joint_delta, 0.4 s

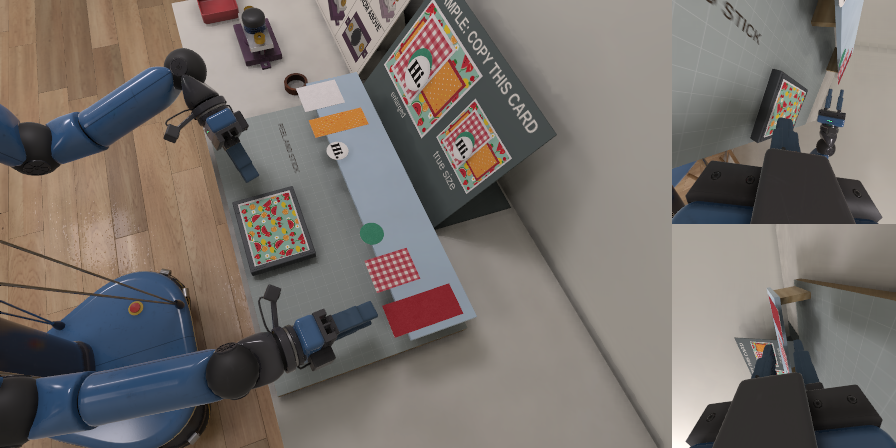R joints 9 5 96 34 -27 55, 678 -253 956, 97 11 -20, -20 -4 -98, 28. L joints 6 13 97 56 -91 23, 563 82 945, 26 -81 -53, 16 -50 85, 0. Torso joints 672. Base. Camera 561 -385 1630, 17 41 -90, 95 -32 3

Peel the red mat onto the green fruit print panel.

R493510479391557618500 B500500500
